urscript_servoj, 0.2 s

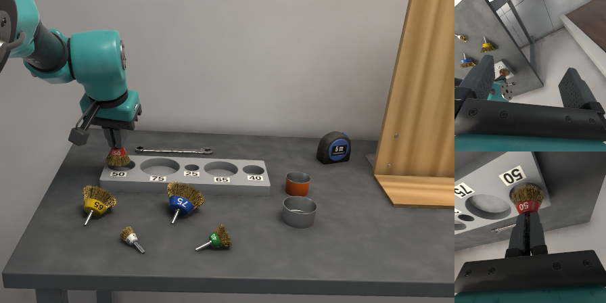R joints -29 78 49 -27 43 18, 818 175 88, 34 17 -93, -43 90 1, 5. L joints -11 19 108 -23 59 24, 553 263 319, 0 0 -100, 0 100 0, 94. Camera 201 -496 485, 75 51 -42, 58 -81 7
servoj([-0.5073, 1.3622, 0.8564, -0.4651, 0.7458, 0.3185]) # right
rq_move(241) # right
servoj([-0.1946, 0.3350, 1.8796, -0.4020, 1.0346, 0.4206]) # left
rq_move(0) # left

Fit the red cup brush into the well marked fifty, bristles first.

servoj([-0.5067, 1.3657, 0.8473, -0.4621, 0.7511, 0.3140]) # right
rq_move(254) # right
